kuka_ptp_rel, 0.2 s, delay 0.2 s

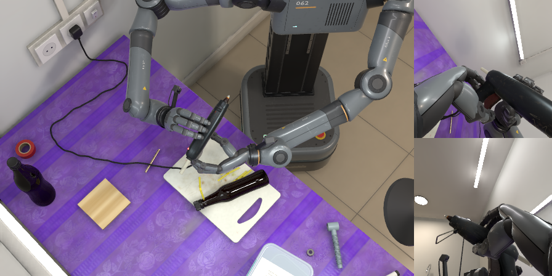R joints -18 78 7 93 -144 -66 -95, 485 -355 318, 45 89 6, 33 -23 92, 42, tips 17 16 124, 26 75 125, 6 75 125, -15 75 121. L joints 65 -2 -75 55 19 23 147, 512 -372 243, -52 -83 20, -83 54 13, 62, tips 17 -8 124, 27 -89 125, 6 -84 125, -16 -84 121. Torso joints 585. Camera 1124 -325 1641, -42 -2 -91, 2 100 -3

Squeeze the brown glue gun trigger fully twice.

R: PTP_REL {A1 0.14, A2 -0.12, A3 -0.19, A4 -0.11, A5 -0.12, A6 -0.08, A7 -0.01}
R: GRIP(27.7)
L: PTP_REL {A1 1.16, A2 -1.05, A3 -1.28, A4 -2.39, A5 2.32, A6 1.35, A7 -0.71}
L: GRIP(12.1)
L: SET_thumb({thumb_x 1.2, thumb_y -21.8, thumb_z -7.0})
L: SET_index({index_x -0.2, index_y 12.2, index_z -2.0})
L: SET_middle({middle_x 0.0, middle_y 7.2, middle_z -2.0})
L: SET_ring({ring_x 0.0, ring_y 3.2, ring_z 0.0})
SET_torso({t1 1.1})
